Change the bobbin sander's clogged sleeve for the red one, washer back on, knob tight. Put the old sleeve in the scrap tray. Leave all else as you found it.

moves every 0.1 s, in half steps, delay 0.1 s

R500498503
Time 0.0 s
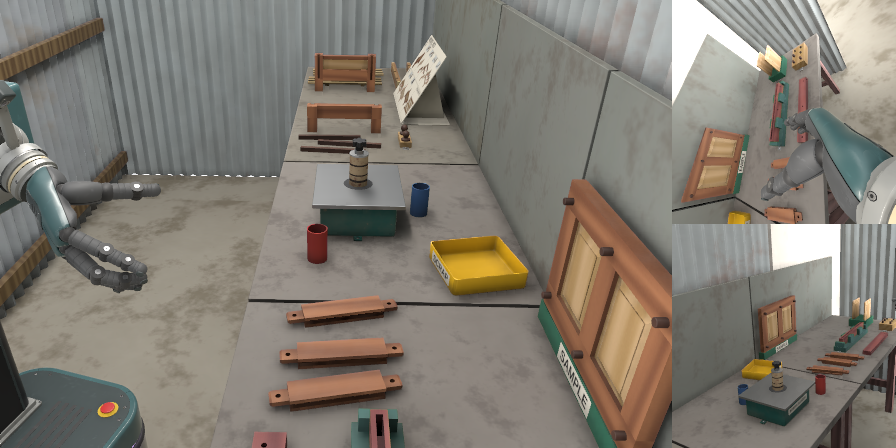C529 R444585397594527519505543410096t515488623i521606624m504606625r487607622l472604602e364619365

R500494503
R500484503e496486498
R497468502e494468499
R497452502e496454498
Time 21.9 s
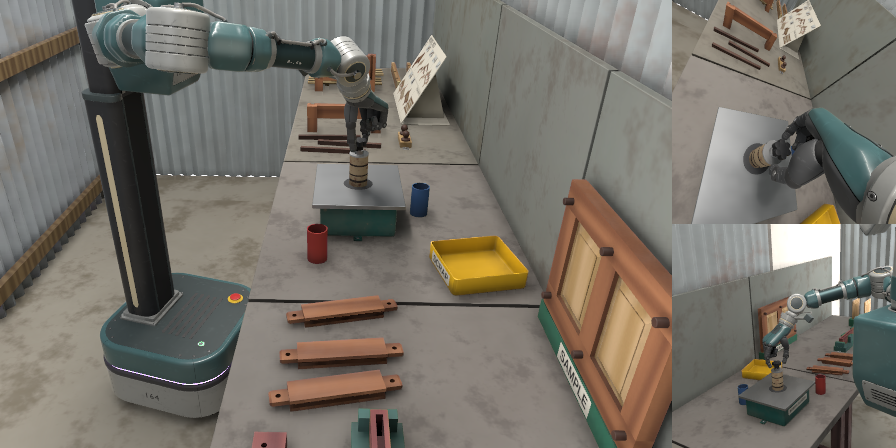C529 R514613545499600500558500581028t515517624i515576625m506544574r490540566l478539560e436541480

R499498506500564500500
R498498504500560500500
R498500501500556500500e506450528
R498500501500556500500e506488511
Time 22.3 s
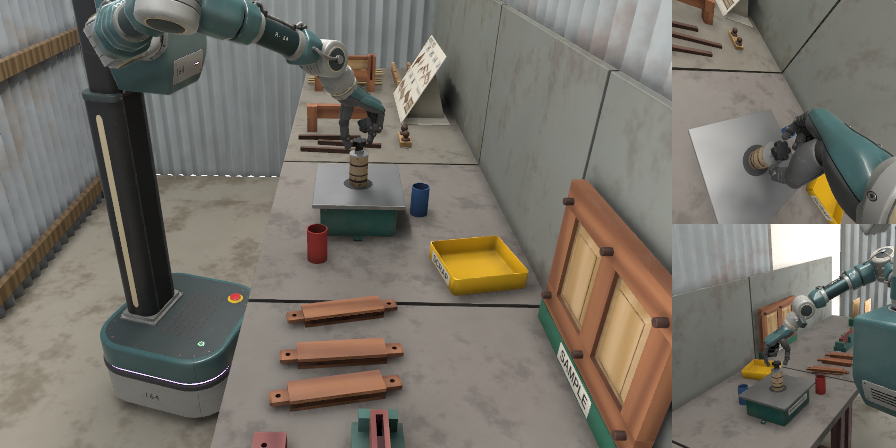C529 R514613545500600500587500550028t515517624i515576625m506544574r490540566l478539560e436526486

R500502503500564500500e510536490
R501498502500582500500e521552491
R501498502500598500500
R501496504499608498500
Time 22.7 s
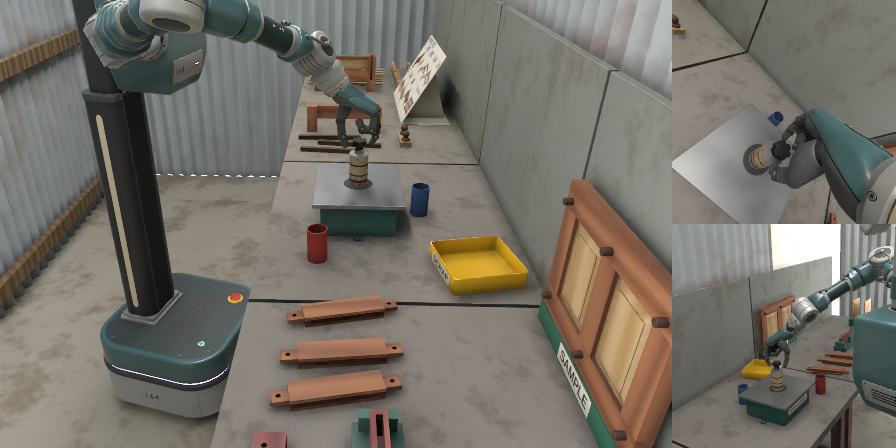C529 R513613545499600501600501503028t515517624i515576625m506544574r490540566l478539560e440532486

R499498506499610498500e566494566
R498500504500612500500
R498500501500612500500e565500578
R497500502500612503500
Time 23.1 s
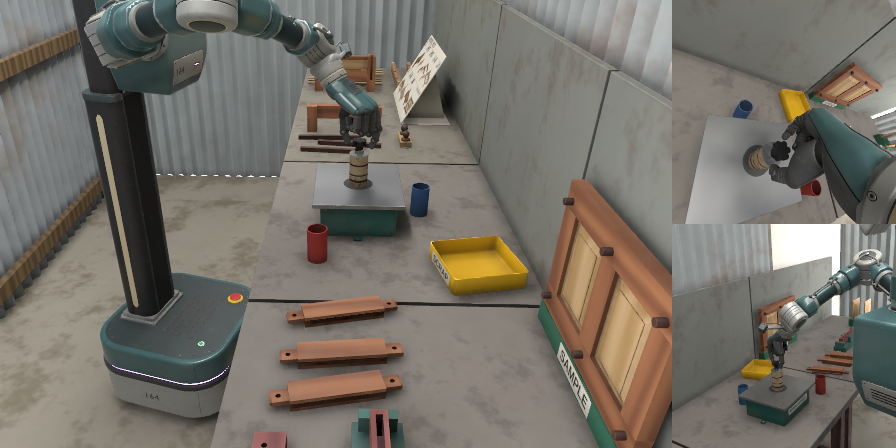C529 R514613545500600501581500441028t515517624i515576625m506544574r490540566l478539560e450532495

R498500504500612503500e555508579
R498500504500612503500e549510576
R498500504498612501500
R497500502500612500500
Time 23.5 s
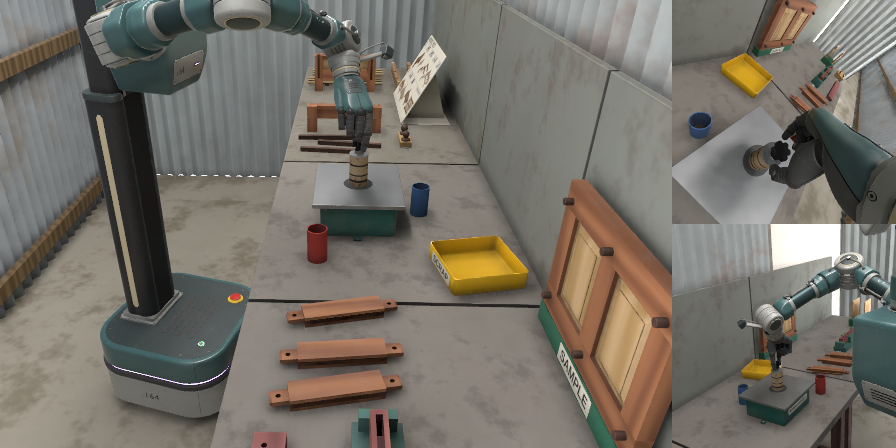C529 R514613545500600500508500400028t515517624i515576625m506544574r490540566l478539560e463534513

R497500502501596502500e525534536
R498498501501556502500
hold
hold
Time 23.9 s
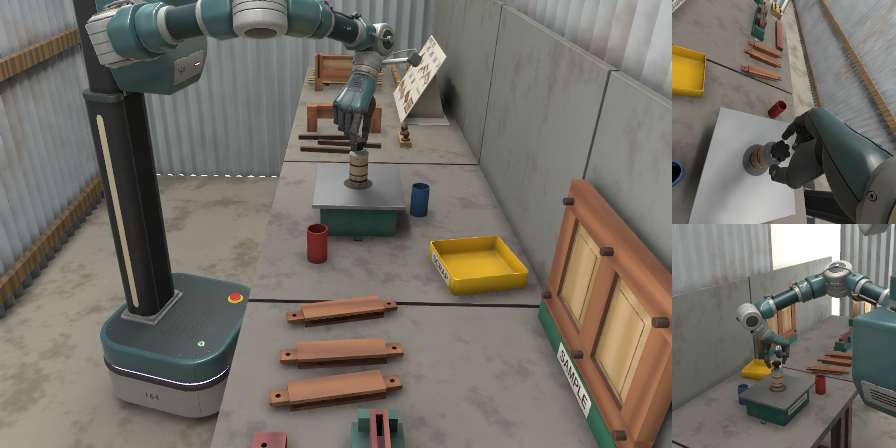C529 R514613545499600500455500411028t515517624i515576625m506544574r490540566l478539560e466539518

hold
Rt500501500i500499500
Rt500505500i500496500
R498500501499498498500
Ri500496500
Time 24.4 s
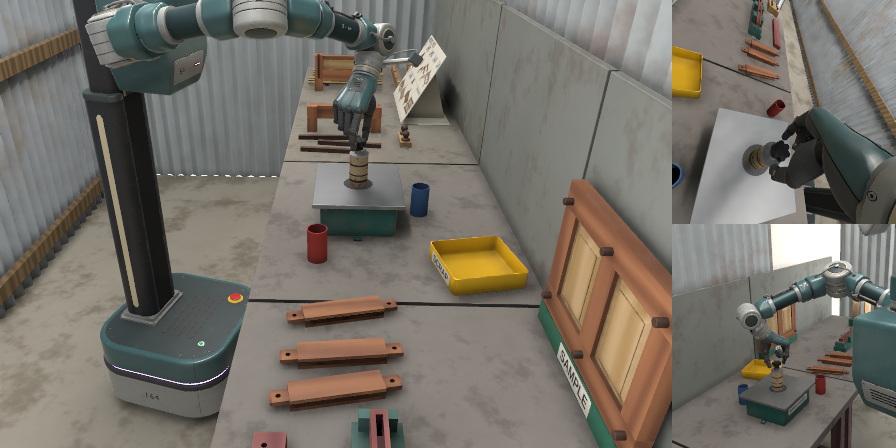C529 R514613545499600501455500410025t515519624i515574625m506544574r490540566l478539560e466539518

R498498501500496500500t500503500i500496500
R500498503500492500500t500503500
R500498503500474500500i500496500
R500500503500454500500t500503500
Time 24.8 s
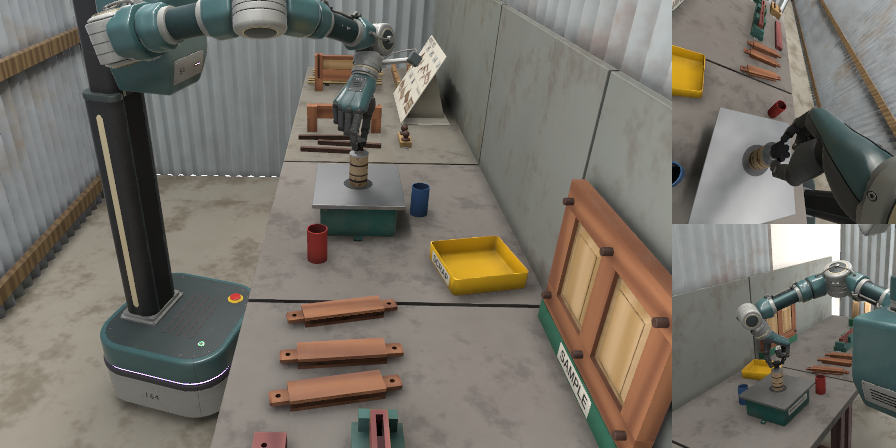C529 R514613545500600500460500409019t515523624i515570625m506544574r490540566l478539560e465538517

R498498501500426500500t500503500i500496500
R498500501499404498500t500499500i500501500e472470461
R498498501499392498500t500504499i501495499l501500499
R498498504499388498500t500510498i501489497m500500497r500500497l501500497e456474440
